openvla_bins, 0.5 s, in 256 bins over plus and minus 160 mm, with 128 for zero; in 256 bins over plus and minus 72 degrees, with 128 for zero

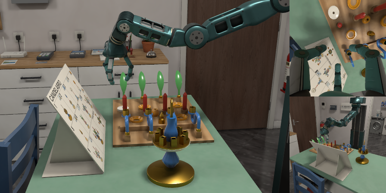R -117 -74 1358, 1 94 33, 70 23 -68, 70, tips 0 -43 153, 38 22 153, -37 22 152. Base. Camera 571, -1 -95 -32

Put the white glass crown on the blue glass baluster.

128 167 141 128 128 128 120 128 128 128 128 128 128 128 128 128 128 128 128
